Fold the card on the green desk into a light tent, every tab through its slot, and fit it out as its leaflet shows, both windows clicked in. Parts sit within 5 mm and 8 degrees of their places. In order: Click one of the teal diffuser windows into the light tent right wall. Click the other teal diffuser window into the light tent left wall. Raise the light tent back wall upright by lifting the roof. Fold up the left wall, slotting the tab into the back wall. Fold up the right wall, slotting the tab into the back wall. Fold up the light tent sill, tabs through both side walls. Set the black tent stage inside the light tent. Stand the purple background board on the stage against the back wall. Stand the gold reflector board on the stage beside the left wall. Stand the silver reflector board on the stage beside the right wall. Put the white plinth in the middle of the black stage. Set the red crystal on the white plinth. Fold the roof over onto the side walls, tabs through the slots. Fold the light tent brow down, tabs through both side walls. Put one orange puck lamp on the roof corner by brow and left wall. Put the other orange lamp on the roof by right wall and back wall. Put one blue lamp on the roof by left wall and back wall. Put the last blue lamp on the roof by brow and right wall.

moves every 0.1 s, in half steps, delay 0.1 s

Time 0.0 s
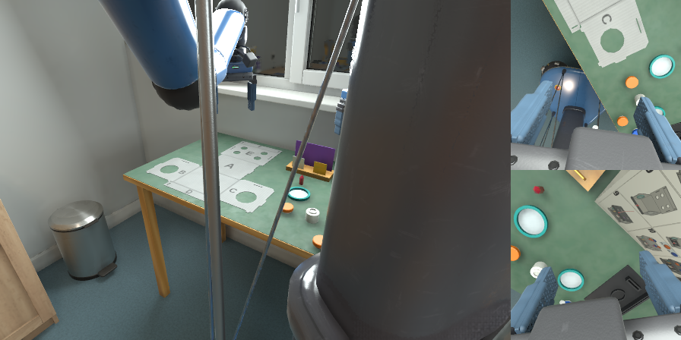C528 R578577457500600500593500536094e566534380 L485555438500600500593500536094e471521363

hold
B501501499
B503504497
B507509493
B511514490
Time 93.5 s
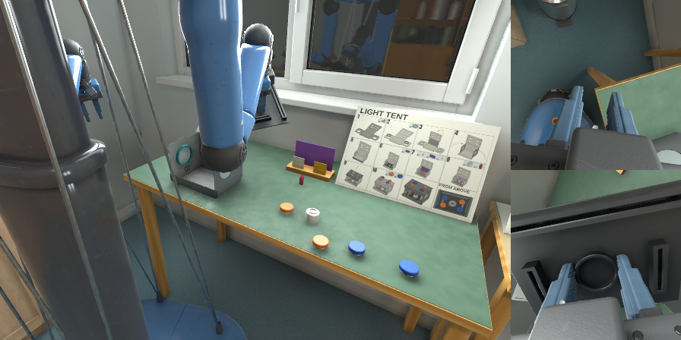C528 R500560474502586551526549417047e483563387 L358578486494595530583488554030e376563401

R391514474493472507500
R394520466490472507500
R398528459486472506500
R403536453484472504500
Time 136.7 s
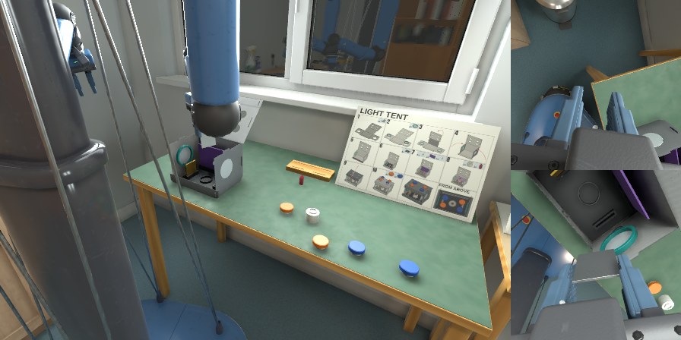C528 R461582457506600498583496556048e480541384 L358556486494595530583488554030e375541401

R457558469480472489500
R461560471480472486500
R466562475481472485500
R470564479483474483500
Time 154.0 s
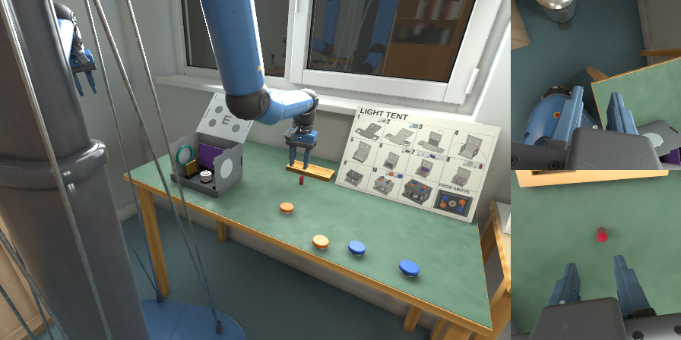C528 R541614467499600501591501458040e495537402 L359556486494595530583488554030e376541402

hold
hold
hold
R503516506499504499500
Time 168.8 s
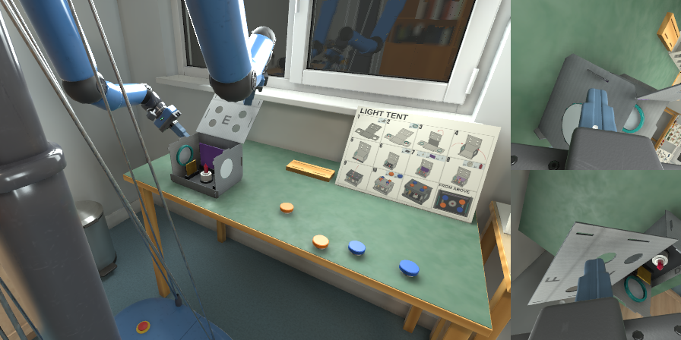C528 R493565500481592534515537408000e488527402 L435603503569571486569429485000e388538434

R481478549493536495500
R480480546496536494500
R482484542496538494500
R486488537495538496500
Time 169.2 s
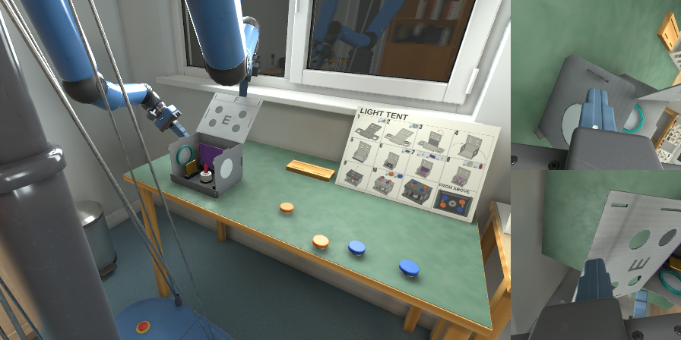C528 R488560511495594533487532406000e483519414 L435603503569571486569429485000e388538434

R490492533496536494500
R494496530497536492500
R498498525499536493500
R503500523499536493500
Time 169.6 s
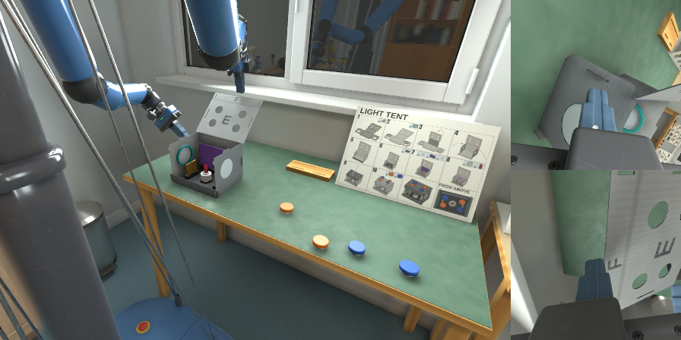C528 R486559518507595530466531411000e480514420 L435603503569571486569429485000e388538434

R504500517498528495500
R502500512499520497500
R500500504499510497500
hold
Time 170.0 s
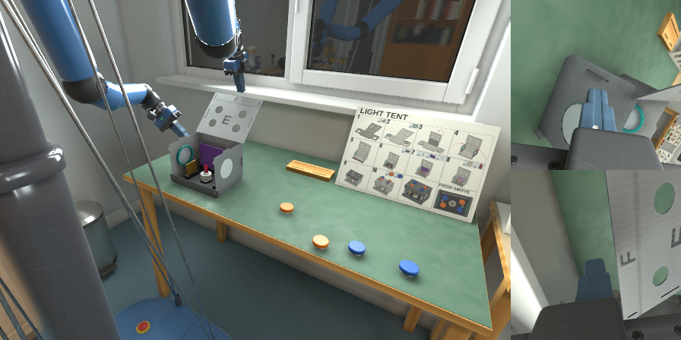C528 R487559521516595527450531419000e478508425 L435603503569571486569429485000e388538434

hold
hold
hold
R501512503
R503524503
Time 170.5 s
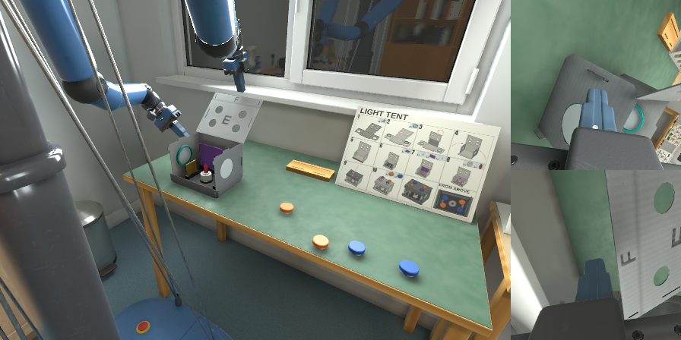C528 R487559521516595526450531419000e477507426 L435602502569571486569429485000e388538434

R502534505
R502536505
R497524497502502501500
R493508486
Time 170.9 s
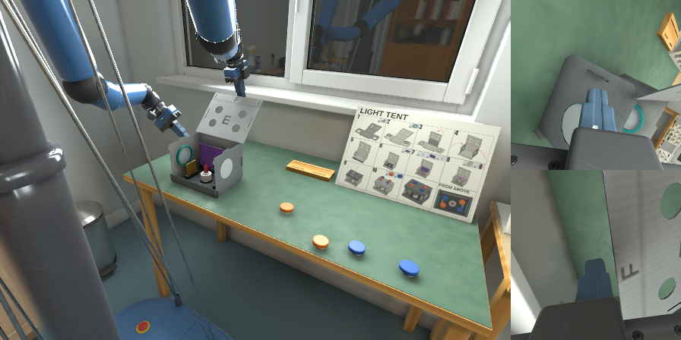C528 R487567522516595526450531419000e477506426 L435603503569571486569429485000e388538434

R486488477
R481470468
R471454452
R462446438
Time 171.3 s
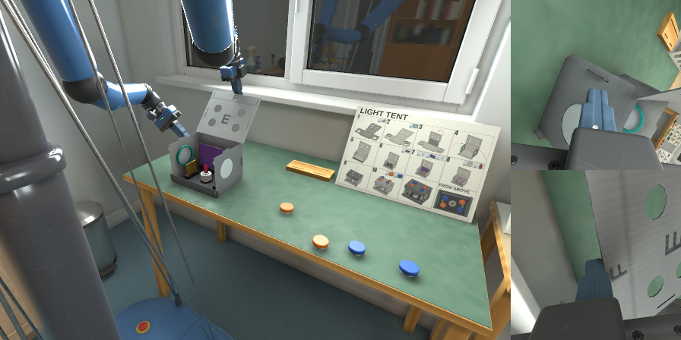C528 R483561515516595527449532420000e475514419 L435603503569571486569429485000e388538435

R455448428
R453456423
R450468419
R449480417
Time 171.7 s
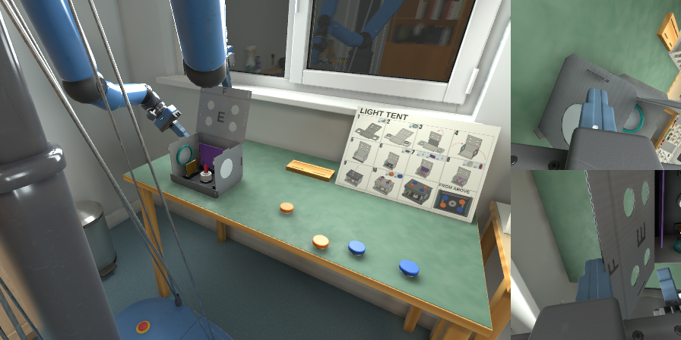C528 R474552500516595528450532420000e472522411 L435603503569571486569429485000e388538435

R450496415
R450510415
R450528419
R452544425
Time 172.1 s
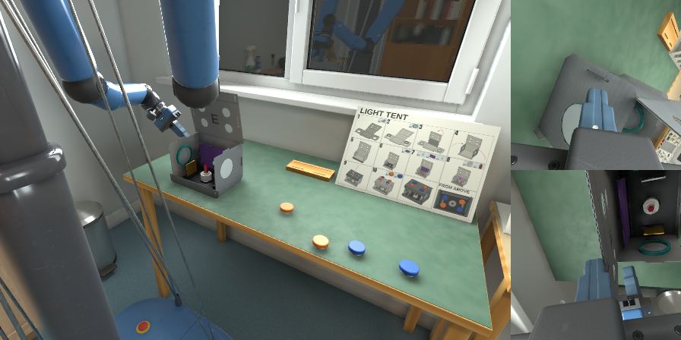C528 R463552482516595528450532420000e469530397 L435603503569571486569429485000e388538435

R459560434
R465572441497500501500
R466578444494500504500
R467580446491500507500
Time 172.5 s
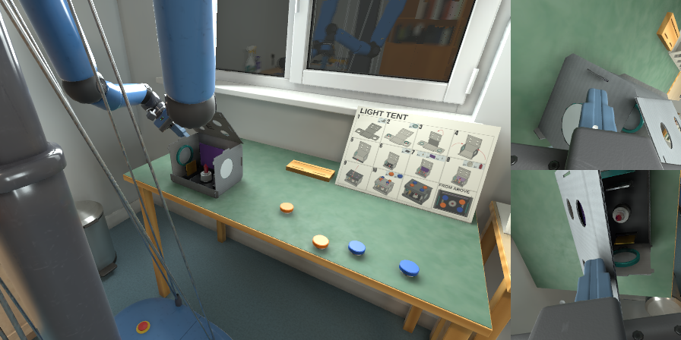C528 R454566468516595526449531419000e468536383 L435602502569571486569429485000e388538435

R472586455486500507500
R478590464483500510500
R488576477485500509500
R494554489491500507500
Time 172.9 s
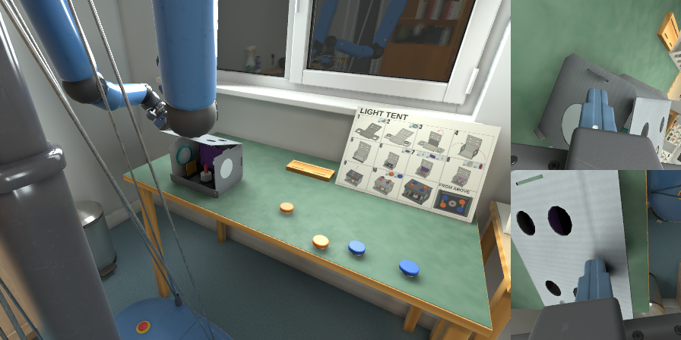C528 R448585459510598516448519417000e470538375 L435602502569571486569429485000e388538434

R497526497496498505500
R499506497
R498500499500500500500
hold
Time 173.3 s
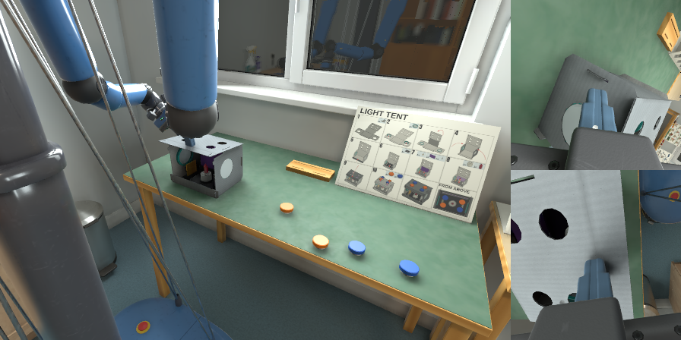C528 R448590458507599513448515416000e470538375 L435603503569571486569429485000e388538434

R500498500
R500500500
R500504500
R500508500
R500512500
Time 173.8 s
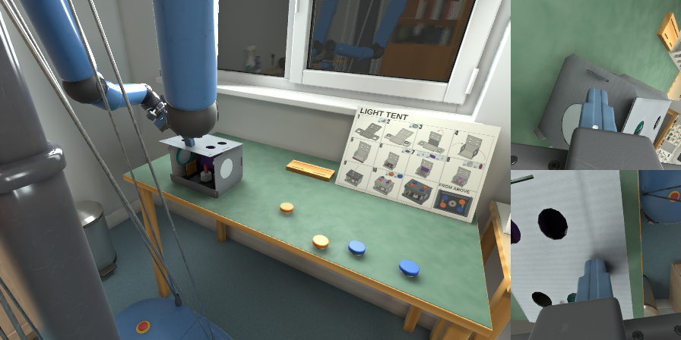C528 R448591458508599513448515416000e470538375 L435602502569571486569429485000e388538434

R500512500
R500510500
R500510500
R500512500
